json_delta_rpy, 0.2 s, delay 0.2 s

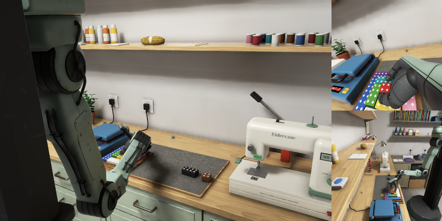R 689 166 64, 19 75 -64, 97 -24 1, 26, tips 19 25 148, 19 87 150, 8 53 81, -13 50 72. Base. Camera -400 -419 632, 90 31 -29, 31 -95 -4

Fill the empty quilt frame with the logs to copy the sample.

{"arm": {"position": {"x": 0.7, "y": -3.0, "z": 13.6}, "grip": 0.25, "thumb": {"thumb_x": -0.2, "thumb_y": -2.6, "thumb_z": 1.0}, "index": {"index_x": 0.1, "index_y": 2.8, "index_z": 0.1}, "middle": {"middle_x": 0.0, "middle_y": 0.3, "middle_z": 1.9}, "ring": {"ring_x": 0.0, "ring_y": -0.4, "ring_z": 1.1}}}
